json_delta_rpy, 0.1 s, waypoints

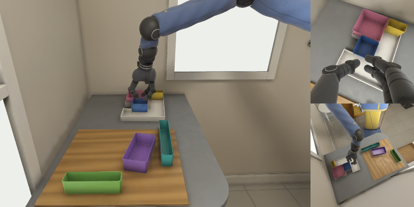R 970 -260 109, 29 -28 -92, -71 -71 -1, 11, tips 0 -17 177, 15 16 178, -15 16 178. Base. Camera 486 618 506, 38 -83 -40, -91 -42 1

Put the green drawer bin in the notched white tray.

{"arm": {"position": {"x": -12.8, "y": 55.4, "z": 0.3}, "rotation": {"roll": 1.0, "pitch": 1.9, "yaw": 8.0}, "thumb": {"thumb_x": 0.0, "thumb_y": -0.1, "thumb_z": 0.0}, "index": {"index_x": 0.0, "index_y": -0.1, "index_z": 0.0}, "middle": {"middle_x": 0.0, "middle_y": 0.1, "middle_z": 0.0}}}
